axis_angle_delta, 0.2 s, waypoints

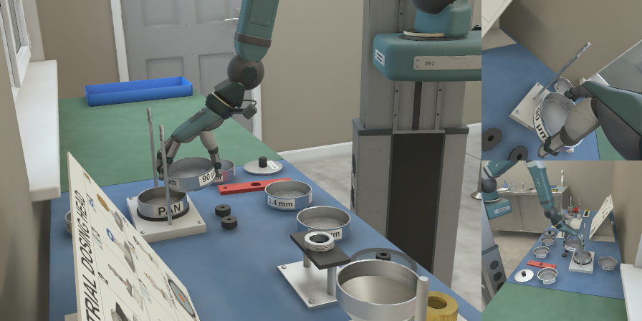R 215 -511 104, 2 -5 -100, 26 -96 6, 96, tips 15 -7 124, 22 110 123, 3 107 126. Base. Camera 1243 -325 494, -94 -8 -33, -7 100 -4

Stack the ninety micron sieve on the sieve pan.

position: 0.0 -5.6 -1.6; rotation: -0.88 0.20 -0.44 0.4; gripper: 8.7; thumb: 0.1 3.7 0.2; index: -0.4 -2.8 0.5; middle: 0.3 -1.9 0.1
base: 0.1 0.0 0.0
